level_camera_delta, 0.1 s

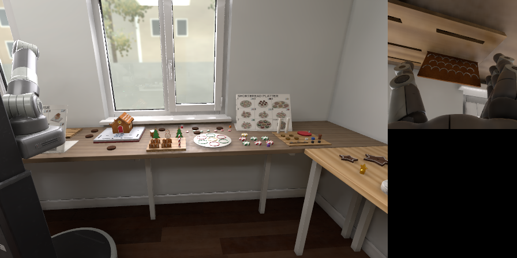R -1154 438 1369, -3 89 45, -97 8 -23, 152, tips 0 -102 171, 30 99 173, 0 100 173, -30 100 173. Base. Camera 505, 0 32 95, 100 1 0

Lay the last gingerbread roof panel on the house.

R500504502500500500500t500500500i500500500m500499500r500500500
